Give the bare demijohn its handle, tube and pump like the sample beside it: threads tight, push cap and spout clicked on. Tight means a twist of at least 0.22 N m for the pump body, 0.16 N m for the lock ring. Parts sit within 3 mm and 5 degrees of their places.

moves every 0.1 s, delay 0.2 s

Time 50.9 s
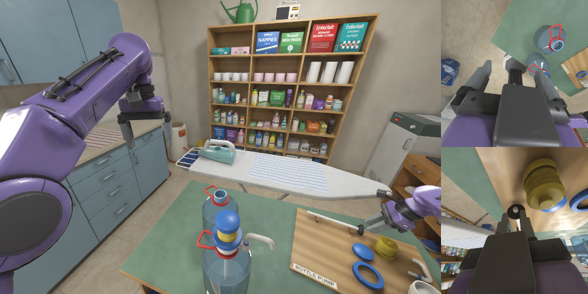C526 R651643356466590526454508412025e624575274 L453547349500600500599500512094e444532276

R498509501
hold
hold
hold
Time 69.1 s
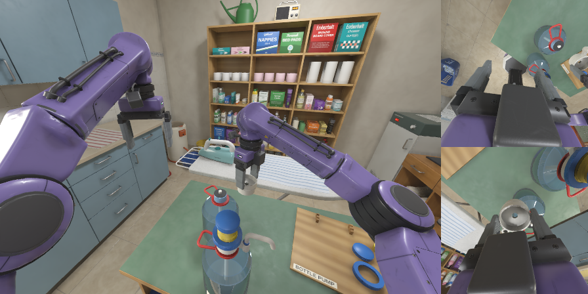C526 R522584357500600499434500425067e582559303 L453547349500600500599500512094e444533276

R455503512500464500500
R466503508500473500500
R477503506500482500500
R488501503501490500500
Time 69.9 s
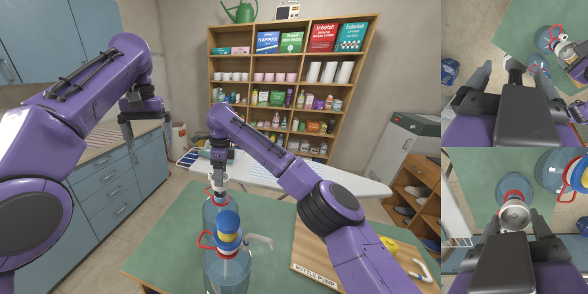C526 R502585362501600500485500401067e556561306 L453547349500600500599500512094e444533276

R500505500500499500500
R501510500
R501517500
R502520500
R501522500
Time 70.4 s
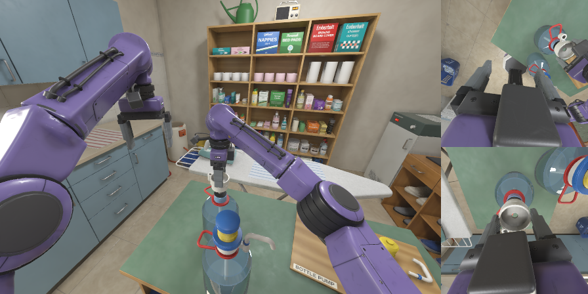C526 R502587362500600500486500401067e557562306 L453547349500600500599500512094e444533276

R500521500e507517503
R500519500
R500515500
hold
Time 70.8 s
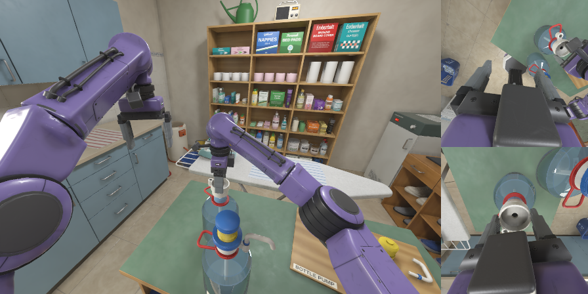C526 R502594362500600500487500401067e559566307 L453547349500600500599500512094e444533276

hold
R500502500
hold
hold
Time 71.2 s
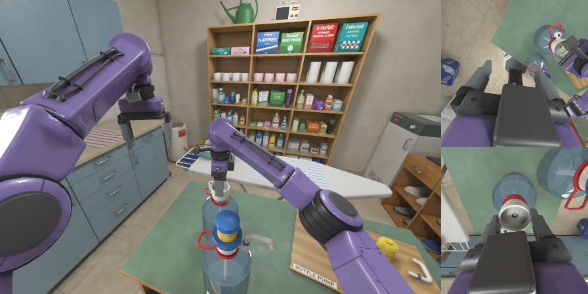C526 R502596362500600500486500401067e560569308 L453547349500600500599500512094e444532276

R500502500500501500500
R500504500500508500500
R500506500500518500500
R500507500500537500500
R499507500500554500500e503492499
R499507500500566500500e504489498
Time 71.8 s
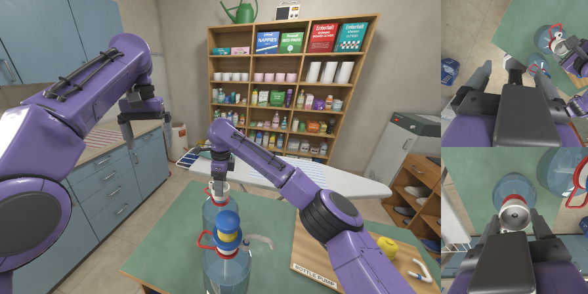C526 R502597362500600500481500402067e560569308 L453547349500600500599500512094e444532276

R499507500499572500500e504488497
R499507501499574500500e504486496
R499507501499575500500e503485496
R499507501499575500500e501485496
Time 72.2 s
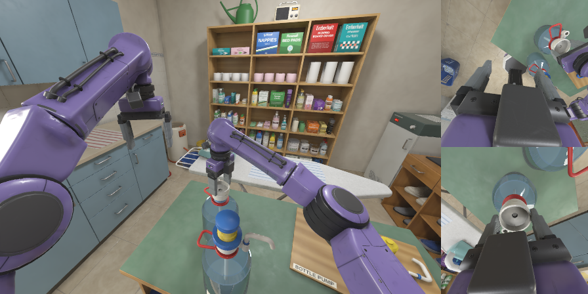C526 R502596362500600501436500423067e561565308 L453547349500600500599500513094e444533277

R500507501500575500500e502485496
R500507501500576500500e501485495
R500507501500576500500e500485495
R500507502500576500500e498485495
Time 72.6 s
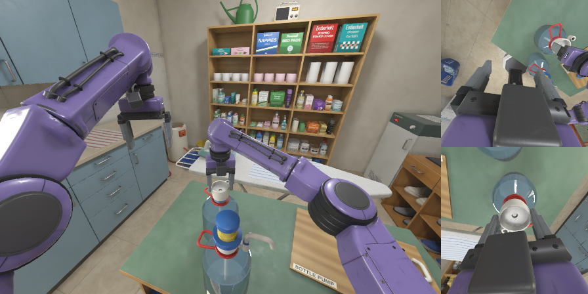C526 R502597362500600500400500491067e562560307 L453547349500600500599500512094e444533277

R500507502500575501500e498485495
R500507502500575501500e498485495
R501507502500575501500e499485494
R501507501500576500500e497486494
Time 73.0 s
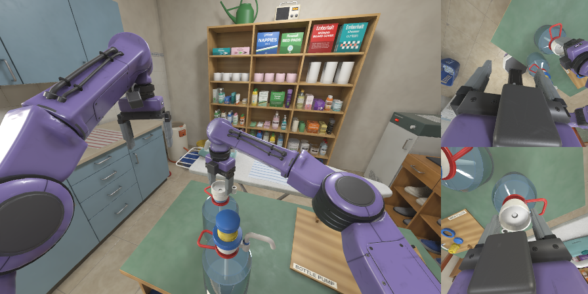C526 R502597362500600500430500571067e561554305 L453547349500600500599500512094e444533277

R501507501500576500500
R501507501499576500500
R501507501499575500500
R501507501499575500500e493487493
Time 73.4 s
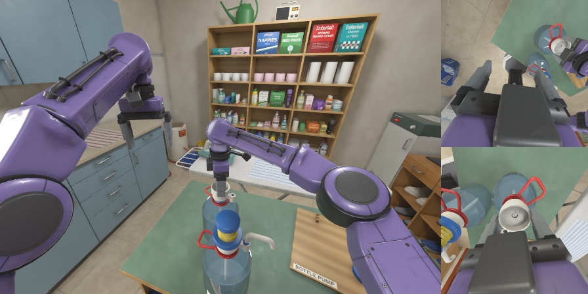C526 R502597363500600501491499600067e560549303 L453547349500600500599500512094e444533277

R502507500499575500500e493488493
R502507500499576500500e492488493
R502507500499576500500e491489493
R501508500499575500500e490489492
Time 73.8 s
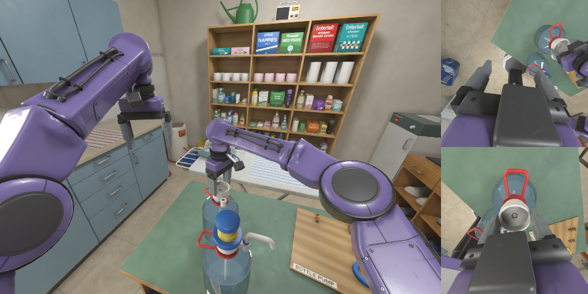C526 R502597363500600501572500570067e558545300 L453547349500600500599500512094e444533276

R501507500499575500500e489490492
R501507500499575500500e489490492
R501507500499576500500e488490492
R501507499500575500500e488489491
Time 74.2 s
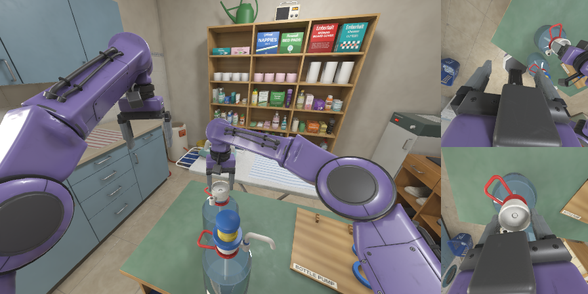C526 R502597363500600501600500498067e555541297 L453547349500600500599500512094e444533277

R501507499500575500500e487490491
R500507499500575500500e486491490
R500507500500573500500e486493491
R500504500500562500500
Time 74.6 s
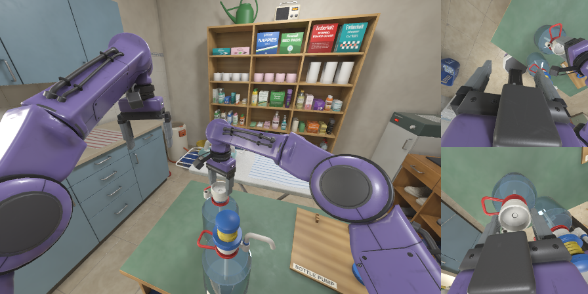C526 R502597363500600500570500428067e551538295 L453547349500600500599500512094e444533276

R500501500500547500500
R500500500500529500500
hold
hold
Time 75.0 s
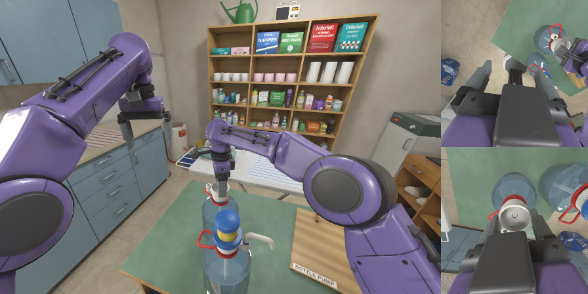C526 R502597363500600500508500400067e547536292 L453547349500600500599500512094e444533277

hold
hold
hold
R500500500500500500515
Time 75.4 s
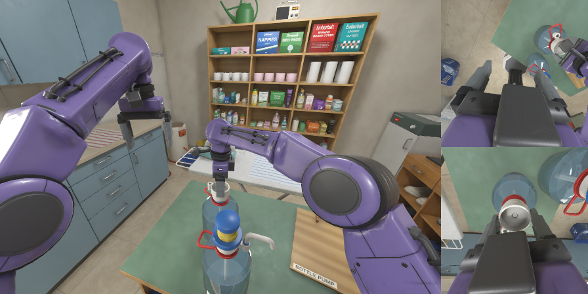C526 R502597362500600500496500400067e546535291 L453547349500600500599500512094e444533276

hold
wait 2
R500500500500496500500
R500500500500488500500
R500500500500473500500
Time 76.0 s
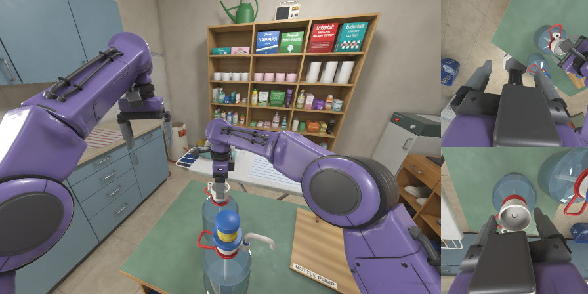C526 R502597362500600500495500400082e546535291 L453547349500600500599500512094e444533276

R500500500500456500500
R500500500500441500500
R500500500500433500500e513508510
R500500501500429500500
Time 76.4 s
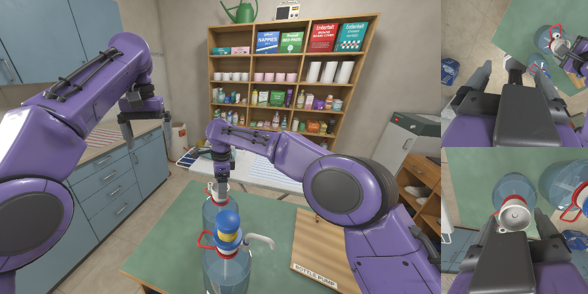C526 R502597362500600500516500401082e547535292 L453547349500600500599500512094e444533276

R500500501500428500500
R500500501500428500500
R499500500500428500500e513511510
R499500500500428500500
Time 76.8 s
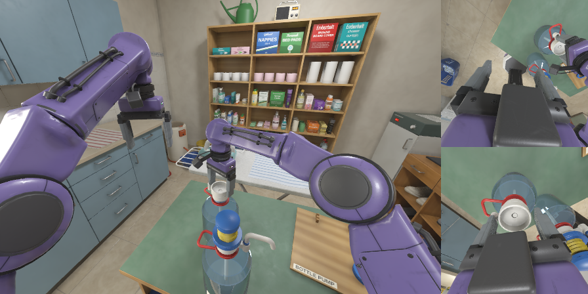C526 R502597362500600500571500430082e551538294 L453547349500600500599500512094e444533276

R499500500500427500500
R500500500500427500500
R500500500500428500500e510514509
R500500500500428500500
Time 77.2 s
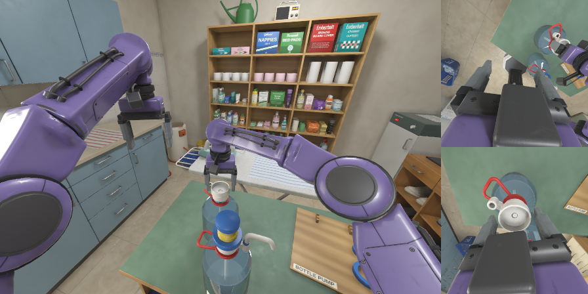C526 R502598362500600500600500508082e555541297 L453547349500600500599500512094e444533276

R499500499500428500500
R500500500500428500500e509515508
R500500499500427500500
R500500499500427500500
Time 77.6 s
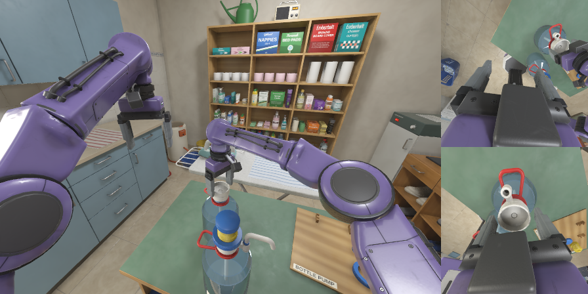C526 R502597362500600500567500575082e558545300 L453547349500600500599500512094e444533276

R500500499500427500500e506516507
R500500500500428500500
R500500500500428500500
R500500500500428500500e505517506
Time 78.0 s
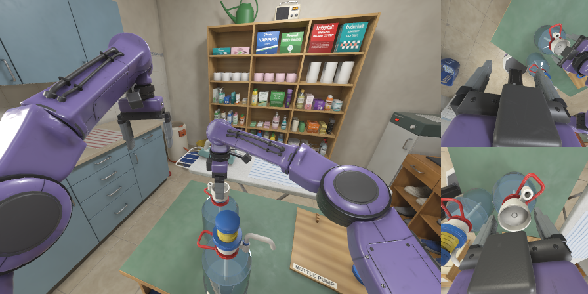C526 R502597362500600500496500600082e560550302 L453547349500600500599500512094e444532276

R500500499500428500500
R500500499500428500500
R501500500500428500500e503518506
R501500500500435500500
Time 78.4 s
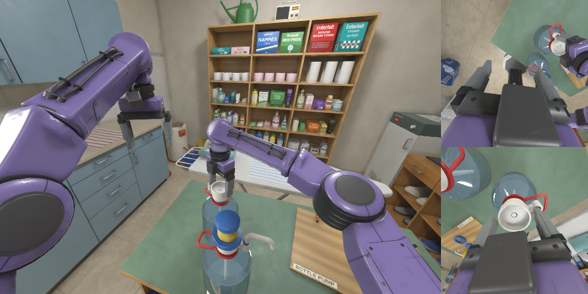C526 R502597362500600500428500569082e561554304 L453547349500600500599500512094e444533276

R501500500500447500500
R500500500500464500500
R500500500500480500500
hold
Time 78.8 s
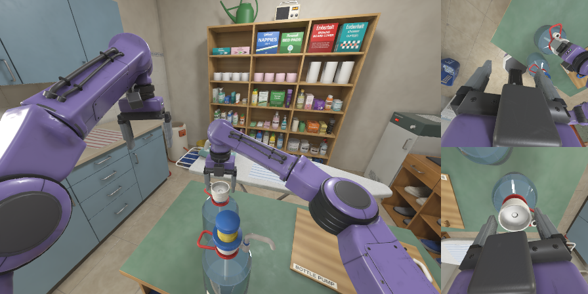C526 R502598362500600500401500513082e562559306 L453547349500600500599500512094e444532276

hold
hold
hold
R500500500500500500473
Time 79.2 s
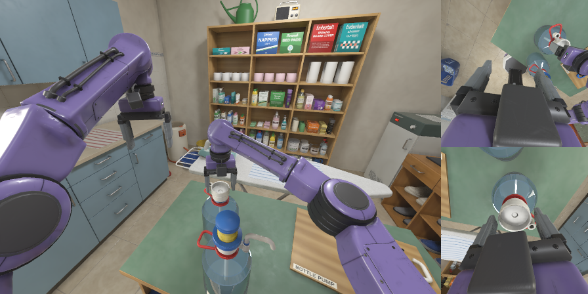C526 R502598362500600500401500489082e562560306 L453548349500600500599500512094e444532276

hold
hold
hold
hold
